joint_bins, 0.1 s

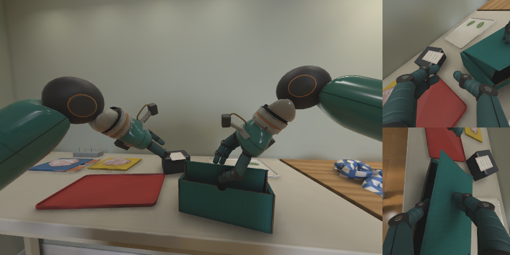R joints 56 37 -33 104 60 -77 50, 533 -41 122, 38 51 -77, 90 -1 44, 42, tips 0 -35 146, 12 20 147, -12 29 149. L joints 38 28 -14 117 26 -76 81, 570 132 156, 79 -32 -52, -55 -74 -39, 26, tips 0 22 145, 12 -21 147, -12 -21 147. Torso joints 485. Base. Camera 200 9 256, 99 9 -9, 9 -100 0

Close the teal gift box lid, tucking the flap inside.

131 126 129 120 138 122 128 145 128 124 127 128 133 127 128 132 127 139 129 115 119 117 121 121 51 128 128 128 128 128 128 128 128 128 128 128 128 128
